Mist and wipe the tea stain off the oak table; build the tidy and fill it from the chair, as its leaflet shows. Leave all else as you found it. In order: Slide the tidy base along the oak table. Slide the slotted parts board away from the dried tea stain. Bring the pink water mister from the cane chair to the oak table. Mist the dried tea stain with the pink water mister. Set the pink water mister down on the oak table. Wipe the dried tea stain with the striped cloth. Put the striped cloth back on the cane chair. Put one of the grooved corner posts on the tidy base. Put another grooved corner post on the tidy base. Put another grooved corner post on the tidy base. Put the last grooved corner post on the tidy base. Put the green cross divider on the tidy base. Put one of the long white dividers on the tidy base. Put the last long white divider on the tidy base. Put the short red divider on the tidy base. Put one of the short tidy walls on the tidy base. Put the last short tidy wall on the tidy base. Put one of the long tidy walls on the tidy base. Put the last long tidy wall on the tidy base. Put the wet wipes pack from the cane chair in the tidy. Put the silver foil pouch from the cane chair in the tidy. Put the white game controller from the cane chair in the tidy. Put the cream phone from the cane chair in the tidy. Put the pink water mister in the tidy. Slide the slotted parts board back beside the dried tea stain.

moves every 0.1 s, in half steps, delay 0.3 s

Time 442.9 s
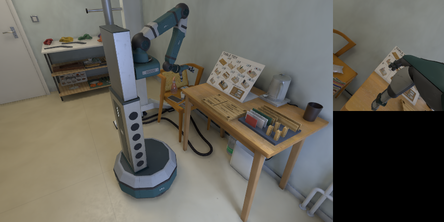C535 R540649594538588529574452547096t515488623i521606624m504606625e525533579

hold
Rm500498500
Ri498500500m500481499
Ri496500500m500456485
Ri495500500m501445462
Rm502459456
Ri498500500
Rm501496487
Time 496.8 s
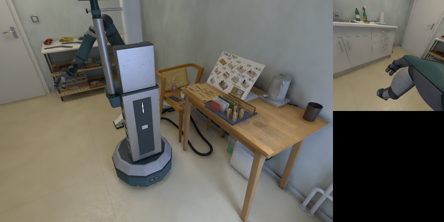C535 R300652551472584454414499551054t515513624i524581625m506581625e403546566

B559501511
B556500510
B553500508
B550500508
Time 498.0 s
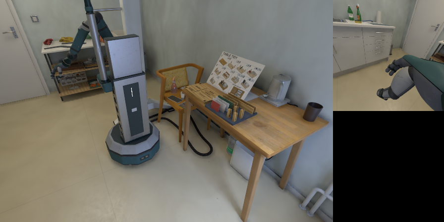C535 R270652598476584452410499544054t515513624i524581625m506581625e371546621

B518500503
B514500503
B510500503
B506500502
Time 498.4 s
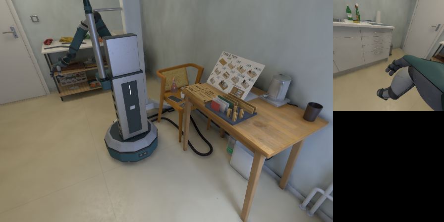C535 R265652605476584451410499543054t515513624i524581625m506581625e365546630

hold
hold
hold
B496500500
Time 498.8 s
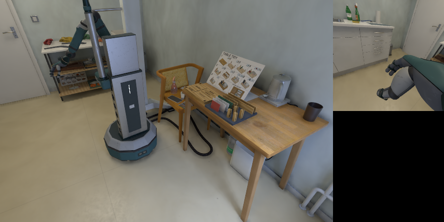C535 R263652608476584451410499543054t515513624i524581625m506581625e362546634

B486500500
B473500500
B460500500
B450500500
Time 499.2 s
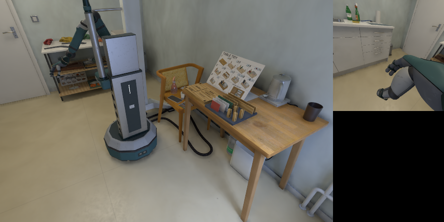C535 R263652607476584451410500543054t515513624i524581625m506581625e363546634

B442500500
B436500500
B433500500
B434500500
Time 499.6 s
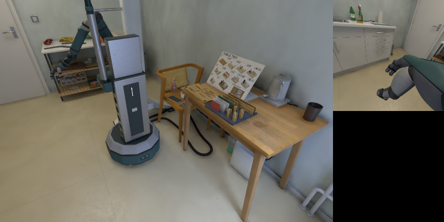C535 R273652592476584451410499543054t515513624i524581625m506581625e370546621

B438500500
B444500500
B452500500
B463500499
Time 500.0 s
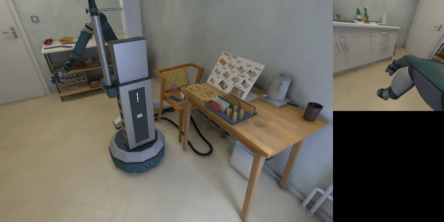C535 R289652566476584452410499543054t515513624i524581625m506581625e388546593

B476500499
B489500500
hold
hold
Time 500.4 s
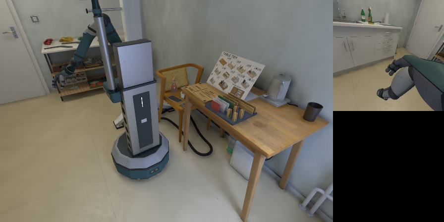C535 R297652553476584452410499543054t515513624i524581625m506581625e396546581

R499498546502508500500
R499494590502518500500
R499492614502522498500
R499494614502522498500
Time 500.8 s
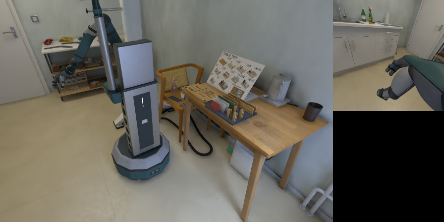C535 R297652555475584452411499545054t515513624i524581625m506581625e397546579

R501494614504522498500
R507494618504522498500
R513492618504524498500
R517492618504524500500
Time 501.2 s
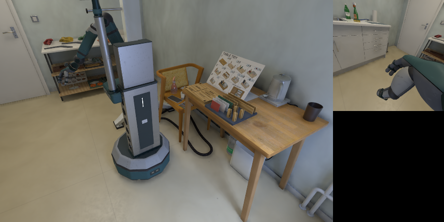C535 R297650578469585458419499559054t515513624i524581625m506581625e400545584

R521494618504524498500
R527494618504524498500
R533494616504524498500
R537494612504524498500
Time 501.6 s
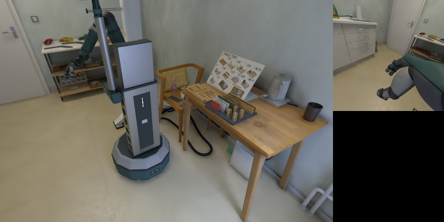C535 R300649601464586465430499571054t515513624i524581625m506581625e403544588

R543494610504524498500
R549492609504524496500
R555492607502524496500
R557494605502524496500
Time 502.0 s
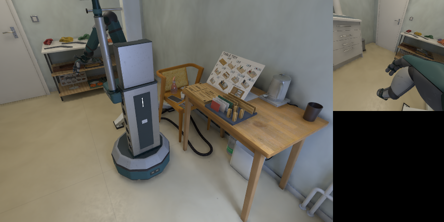C535 R306648623460587473442498582054t515513624i524581625m506581625e406543592

R563494603504524498500
R569492599504524498500
R575492595502524496500
R577494591502524496500
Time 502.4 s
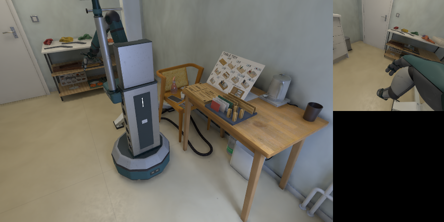C535 R316647641458588480455499589054t515513624i524581625m506581625e409543593

R581494589502524496500
R585494585502524496500
R591492581502524496500
R595494575502524496500
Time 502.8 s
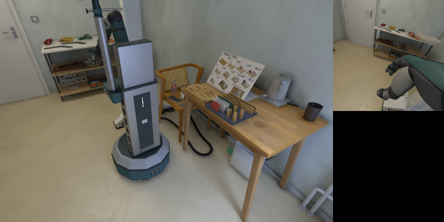C535 R330645660457589488470498595054t515513624i524581625m506581625e413542595

R599494571502524496500
R599494567500524496500
R603492563500524496500
R607494559500524496500
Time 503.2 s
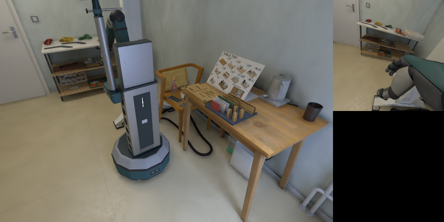C535 R347644675457590496487498599054t515513624i524581625m506581625e417542595

R609498557502524496500
R607504557500524496500
R607510557500524496500
R607514557500524496500
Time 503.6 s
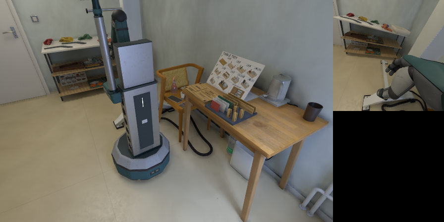C535 R370643689460591504506498600054t515513624i524581625m506581625e421542595

R607520557500524496500
R599524553500520496500
R566516533500514496500
R530506514
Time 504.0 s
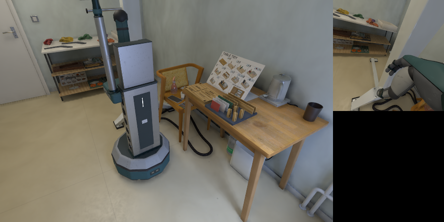C535 R388645699463592509521499598054t515513624i524581625m506581625e421542599

hold
hold
hold
R504500500
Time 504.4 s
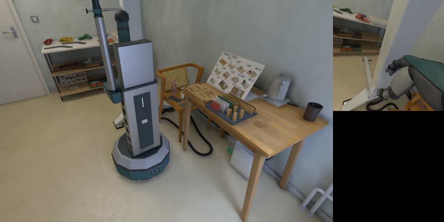C535 R398648705465593512529499596054t515513624i524581625m506581625e422543604

R522506510500504500500
R558516527500512498500
R588526539500518498500
R602528541500520498500
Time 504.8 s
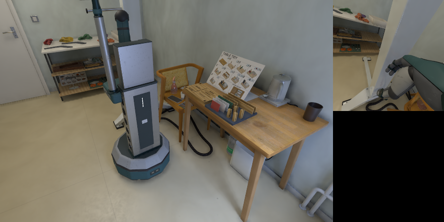C535 R399648705465593512529498596054t515513624i524581625m506581625e423543604

R606526535500520498500
R610526531498520498500
R612526527498520498500
R614526521498520498500
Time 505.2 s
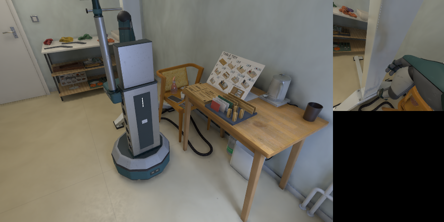C535 R419653714468593517542498591054t515513624i524581625m506581625e426546613

R614526515500520496500
R618524511500520496500
R616526507498520498500
R616524501498520498500
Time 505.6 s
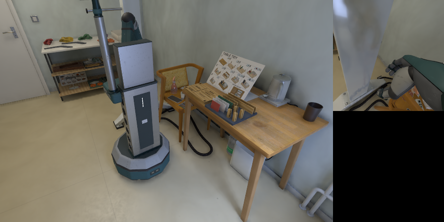C535 R441659719472594519555499583054t515513624i524581625m506581625e432549621

R616526497500520498500
R616524491500518496500
R614524487498518496500
R614524483498518498500
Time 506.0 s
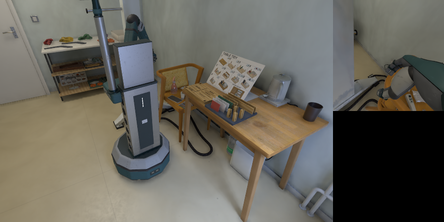C535 R461663720476595521565499576054t515513624i524581625m506581625e438552625

R614524479498520498500
R612524475498518498500
R610524469498518498500
R610522463498518498500
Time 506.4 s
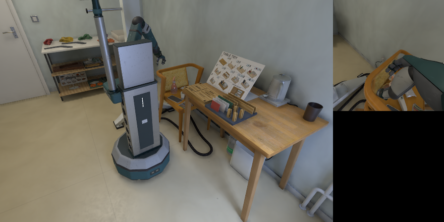C535 R484669718480595523574499567054t515513624i524581625m506581625e447556628

R610522459498518498500
R606522457498518498500
R603522453498518498500
R603522449500518498500
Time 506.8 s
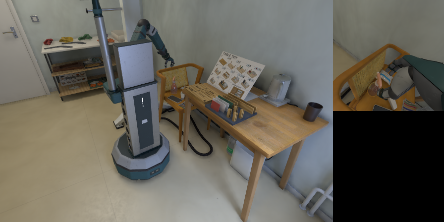C535 R509674711484596524583500555054t515513624i524581625m506581625e459562629

R601524445498518498500
R597522441498516498500
R595520439498516498500
R593522435498518498500
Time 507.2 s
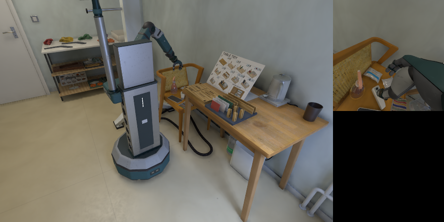C535 R528678703488596525589500545054t515513624i524581625m506581625e466566628

R591522431498518498500
R589522429498516498500
R589522429498516500500
R589522429498516500500
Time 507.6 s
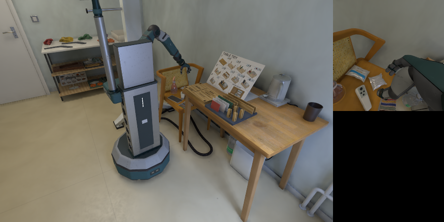C535 R550683689492597524595500533054t515513624i524581625m506581625e478572624

R569516443498512498500
R536508470
R510500490
hold
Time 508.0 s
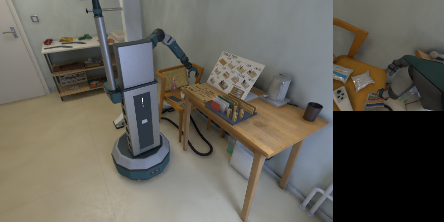C535 R565688676494597524597501523054t515513624i524581625m506581625e485577621

hold
R502500498
hold
B506500501
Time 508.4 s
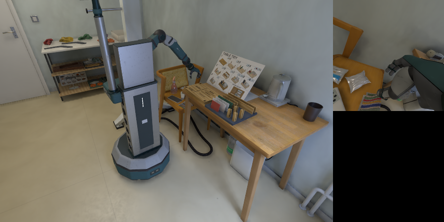C535 R568688674495597524598500522054t515513624i524581625m506581625e487578619

B519500501
B534500500
B546500500
B555500500
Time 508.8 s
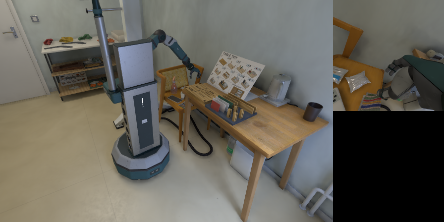C535 R567688675495597524598500522054t515513624i524581625m506581625e487578620

B561500500
B564500500
B563500501
B559500501
